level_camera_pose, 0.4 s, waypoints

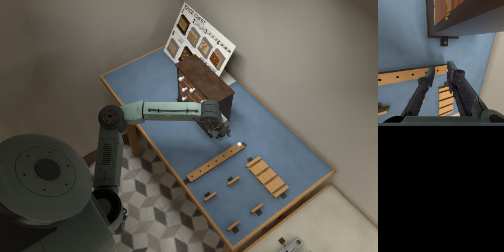R 146 1221 819, 29 93 21, 76 -36 54, 27. Base. Camera 1339, 0 82 58, 100 0 0
R536805455529593521576464554027 B500500500

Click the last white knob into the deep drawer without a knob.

R554808456504600503582495558027
